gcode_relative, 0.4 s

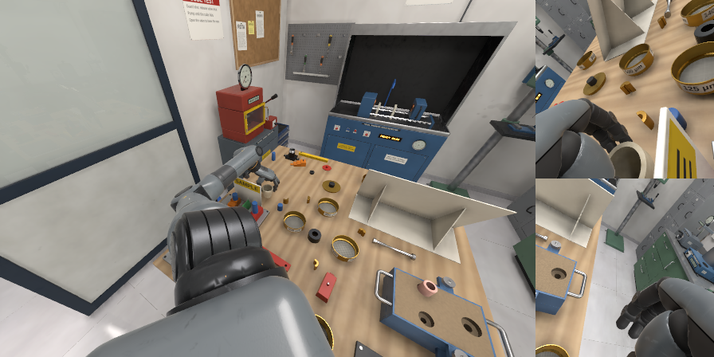R 494 -215 1136, 0 1 -100, 96 26 0, 40, tips 17 19 124, 26 75 125, 6 75 125, -13 40 66. L 320 705 928, 1 1 -100, -97 24 0, 50, tips 17 -12 124, 26 -78 125, 6 -79 124, -13 -41 62. Base. Head 69 39. Camera 81 81 1545, 28 72 -64, 93 -36 0

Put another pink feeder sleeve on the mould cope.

T1 G91 G1 X0.0 Y0.0 Z0.0 A0.0 B0.0 C0.0 S39.9
T2 G91 G1 X0.4 Y-2.3 Z91.2 A0.0 B0.0 C0.0 S35.1
T2 M100 (ring) -0.1 -1.0 -3.6
